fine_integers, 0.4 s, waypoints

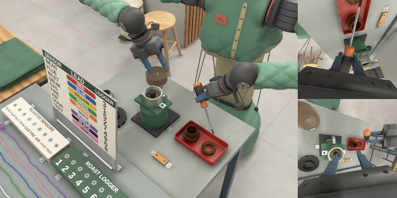R 648 -78 263, -5 45 -89, -19 87 45, 56. L 617 96 170, 6 -60 -79, 84 -40 37, 31. Camera 1343 394 989, -55 -42 -72, -56 83 -5
64837,-7798,26350,-3132,30406,7247,5641,61700,9605,16968,22047,12247,-3365,3091

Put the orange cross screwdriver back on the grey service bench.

66263,-18358,23645,-4771,30812,2719,5641,60267,11561,13690,26757,1918,111,0
